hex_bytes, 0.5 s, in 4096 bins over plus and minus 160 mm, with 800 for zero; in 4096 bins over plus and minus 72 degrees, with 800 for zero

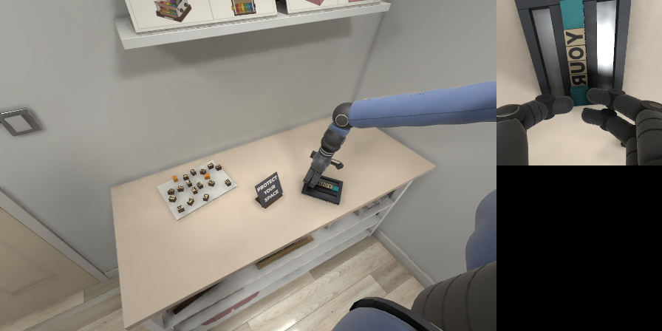R 289 773 694, -11 99 10, -53 2 -85, 14, tips 0 -20 159, 15 20 161, -15 14 159. Camera 814, 0 70 71, 100 0 0

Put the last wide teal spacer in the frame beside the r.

8138078357DE805804FFD800800800800800800800800800
